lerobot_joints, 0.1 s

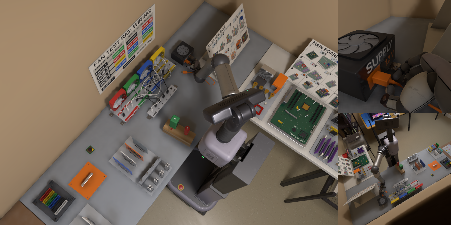R joints 99 42 3 88 10 51 50, 506 -457 819, 76 0 -65, 0 -100 0, 6, tips 14 26 90, 15 53 91, 6 36 59, -8 34 55. Torso joints 830. Base. Camera 73 456 2443, 19 -31 -93, -80 -60 5
{"j1.pos": 98.7, "j2.pos": 42.3, "j3.pos": 3.5, "j4.pos": 88.0, "j5.pos": 9.7, "j6.pos": 51.3, "j7.pos": 50.3, "grip.pos": 7, "thumb_x.pos": 14.3, "thumb_y.pos": 26.2, "thumb_z.pos": 90.0, "index_x.pos": 14.8, "index_y.pos": 52.6, "index_z.pos": 91.1, "middle_x.pos": 5.5, "middle_y.pos": 36.0, "middle_z.pos": 59.4, "ring_x.pos": -8.3, "ring_y.pos": 34.0, "ring_z.pos": 54.6, "t1.pos": 830.1, "forward.pos": 0.0, "left.pos": 0.0, "turn_left.pos": 0.0}

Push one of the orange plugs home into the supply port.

{"j1.pos": 98.8, "j2.pos": 42.5, "j3.pos": 3.3, "j4.pos": 88.2, "j5.pos": 9.4, "j6.pos": 51.4, "j7.pos": 50.5, "grip.pos": 12, "thumb_x.pos": 14.7, "thumb_y.pos": 24.0, "thumb_z.pos": 90.3, "index_x.pos": 13.9, "index_y.pos": 56.5, "index_z.pos": 92.2, "middle_x.pos": 5.5, "middle_y.pos": 35.6, "middle_z.pos": 61.1, "ring_x.pos": -8.3, "ring_y.pos": 34.0, "ring_z.pos": 56.2, "t1.pos": 830.1, "forward.pos": -0.2, "left.pos": 0.0, "turn_left.pos": 0.0}
